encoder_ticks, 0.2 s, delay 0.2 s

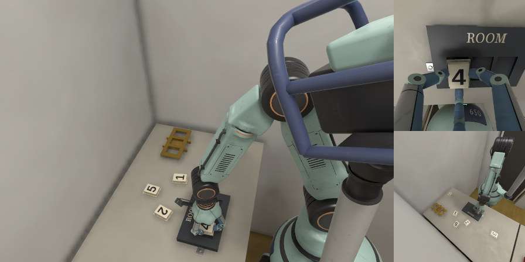R joints -26 15 137 -15 24 141, 277 128 52, -1 -6 -100, -20 -98 6, 39, tips 0 -29 146, 24 13 146, -23 13 146. Torso joints 282. Base. Camera 26 543 920, 42 -61 -67, -83 -56 -2
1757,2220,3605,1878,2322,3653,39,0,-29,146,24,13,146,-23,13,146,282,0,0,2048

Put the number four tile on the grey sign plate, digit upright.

1749,2235,3617,1826,2290,3727,24,0,-21,144,16,4,142,-15,7,143,282,0,0,2048
